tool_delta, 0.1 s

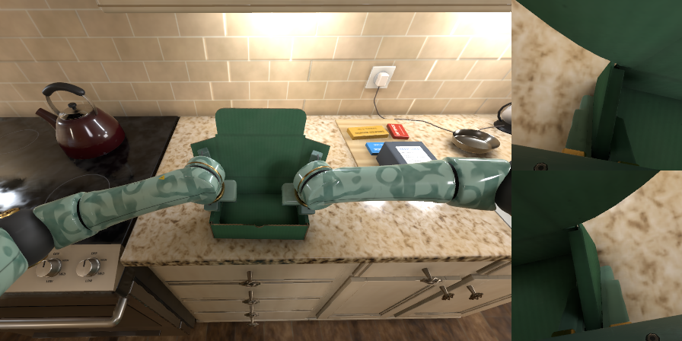R 120 491 365, 1 87 49, 100 0 -2, 10. L -100 492 373, 1 88 47, 100 -1 -1, 9. Base. Head 0 46. Camera 513, 0 71 70, 100 0 0

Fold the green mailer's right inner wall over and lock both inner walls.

R494500516500503500498 L496501509499503500491 B500500500
